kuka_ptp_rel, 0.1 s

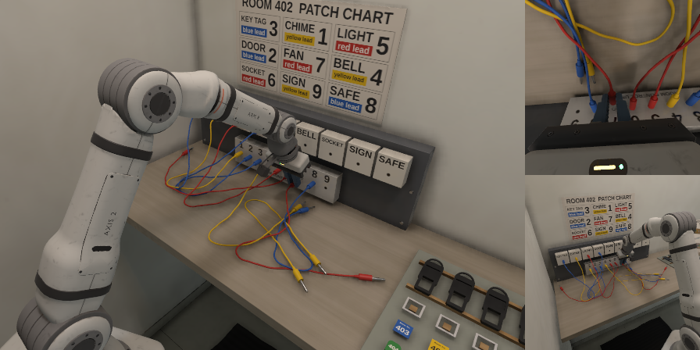R joints 25 25 96 2 35 -4, 638 -261 66, 38 -15 -91, 37 93 0, 13. Torso joints 361. Camera -184 -403 608, 81 23 -53, 29 -96 2

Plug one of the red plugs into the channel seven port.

PTP_REL {A1 -0.02, A2 0.29, A3 -0.44, A4 -0.02, A5 0.14, A6 0.04}
GRIP(0.2)
